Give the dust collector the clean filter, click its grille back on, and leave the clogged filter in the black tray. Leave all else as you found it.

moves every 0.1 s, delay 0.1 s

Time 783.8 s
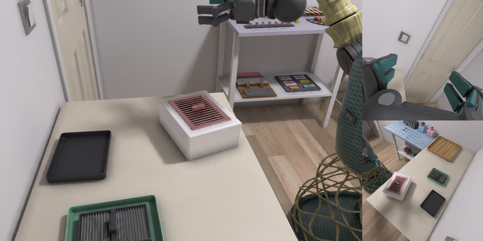C533 R520557491406507532530479593112e602511582

hold
R500503498500499499500
R499507496500498496500
R497513492499496492500
R495520487498493489500
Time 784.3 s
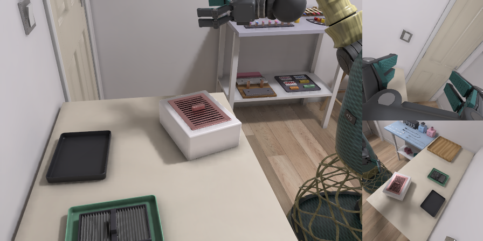C533 R520559490405511530527478594112e601511582

R496526484498491486500
R498528483498490485500
R500528483498489486500
R501527483498488486500
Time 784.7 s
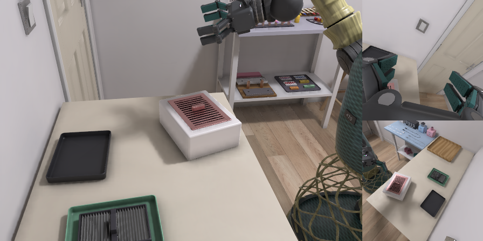C533 R519571483407532516509477597112e596516585

R503528483497488486500
R505528483496488486500
R506528483497488486500
R507528483497488487500
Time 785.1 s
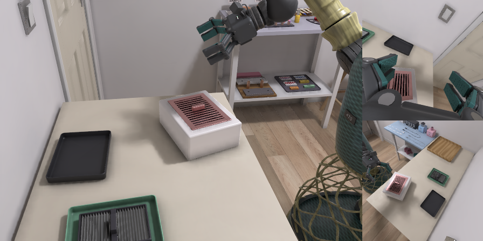C533 R520583475414551499487482597112e591523590

R508528483496488487500
R509529484495487487500
R509526486495488488500
R509522488496490490500
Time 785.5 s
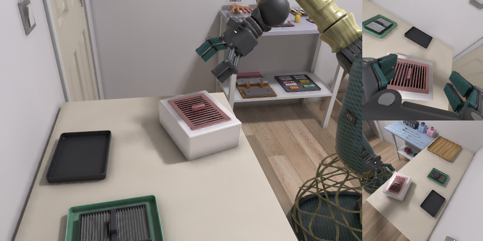C533 R524596468427566480467492594112e586531594

R507516491497493492500
R504510495498496495500
R502506497498498497500
R501503498499498499500
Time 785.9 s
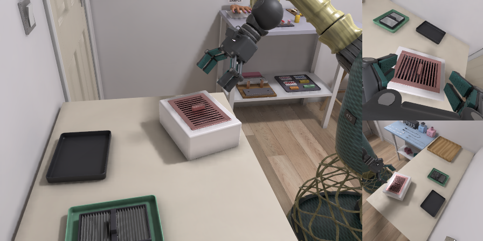C533 R526602465436571472459499591112e582536597

hold
hold
hold
R495505497500500500460
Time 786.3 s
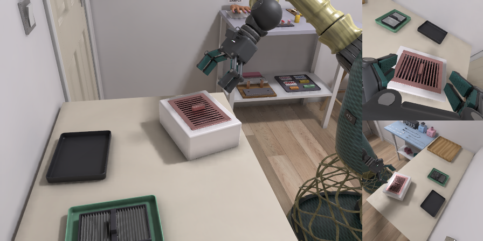C533 R526602464437572470457500590112e582538598

R490511495500500500460
R484518493500500500460
R481523492500500500460e482513490
R483523493500500500462
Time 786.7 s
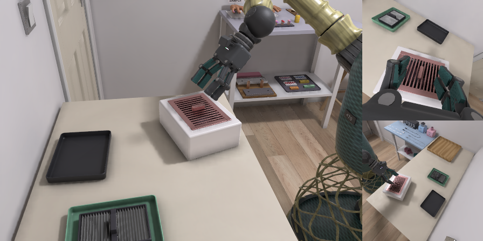C533 R521608462437572470457500590065e579539595

R488520495
R494514496
R497509498
R499506499
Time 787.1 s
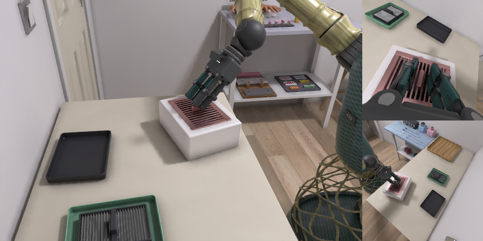C533 R516616460437572470457500590032e573544591

R500503500
hold
hold
R500500500500500500468
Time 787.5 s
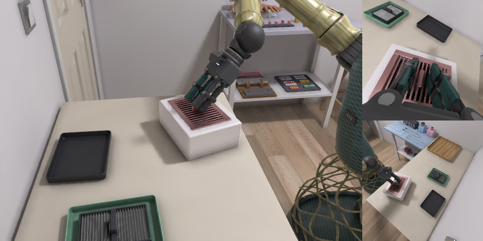C533 R516618460437572470457500590032e572544591

hold
hold
hold
hold
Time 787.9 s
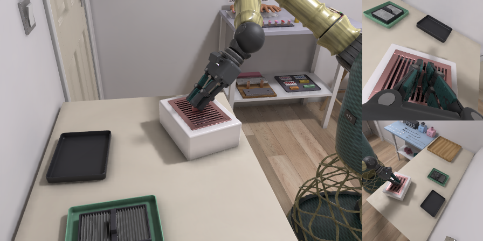C533 R516618460437572470457500591011e572544591

hold
R500486499
R500474499
R501475499
R500487500
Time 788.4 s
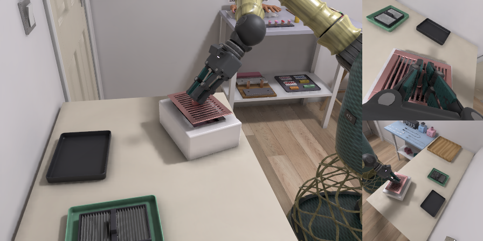C533 R516611460437572470457500590011e574542592

R499495500
hold
hold
hold
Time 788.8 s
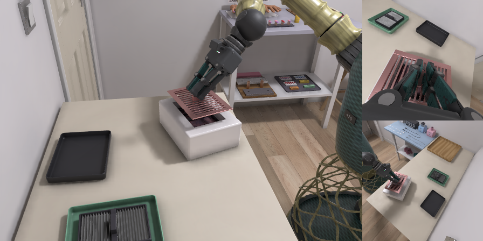C533 R516609460437572470457500590011e575541592

R501492496
R502484490
R504477478
R506475466
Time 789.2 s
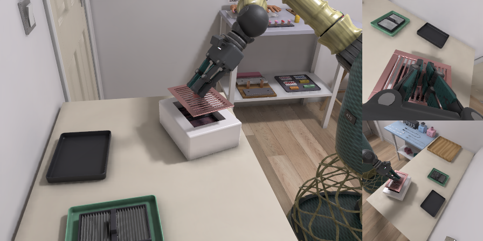C533 R516604457437572470457500590011e576539590

R507481456
R508489450
R508498449e488492452
R509504448
